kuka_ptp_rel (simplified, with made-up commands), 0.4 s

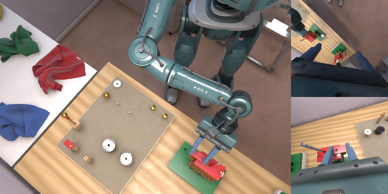R joints 71 18 -81 88 27 -97 -86, 594 -109 1022, 62 -35 -70, -50 -86 -1, 39. L joints 138 24 -125 65 -47 99 -150, 513 205 1315, 0 0 -100, 0 100 0, 110. Torso joints 478. Base. Camera 685 -266 1767, -34 -4 -94, -10 99 0

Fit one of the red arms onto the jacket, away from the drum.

R: PTP_REL {A1 -0.45, A2 -0.24, A3 -0.34, A4 -0.56, A5 -0.42, A6 0.57, A7 0.27}
R: GRIP(29.0)
